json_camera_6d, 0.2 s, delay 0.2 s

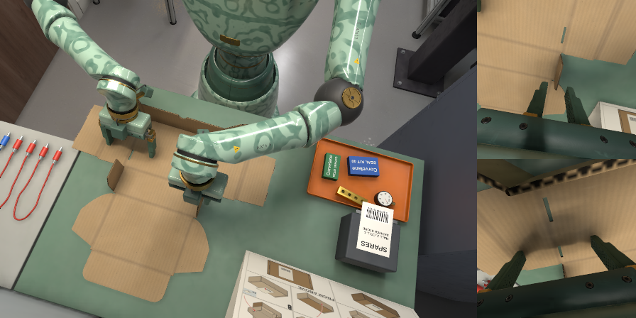R -287 -34 842, -14 61 78, 96 29 -5, 110. L -90 86 720, -10 44 89, 95 30 -5, 30. Base. Camera 1591, 6 -34 -94
{"right": {"position": [-0.287, -0.034, 0.842], "rotation": [0.254, -0.740, 0.623, 0.957, 0.287, -0.050], "gripper": 0.110}, "left": {"position": [-0.090, 0.086, 0.720], "rotation": [0.292, -0.845, 0.448, 0.951, 0.305, -0.045], "gripper": 0.030}, "base": [0.000, 0.000, 0.000]}

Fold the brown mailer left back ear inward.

{"right": {"position": [-0.288, -0.029, 0.859], "rotation": [0.250, -0.752, 0.610, 0.959, 0.280, -0.047], "gripper": 0.110}, "left": {"position": [-0.092, 0.104, 0.754], "rotation": [0.284, -0.848, 0.447, 0.954, 0.297, -0.042], "gripper": 0.030}, "base": [0.000, 0.000, 0.000]}
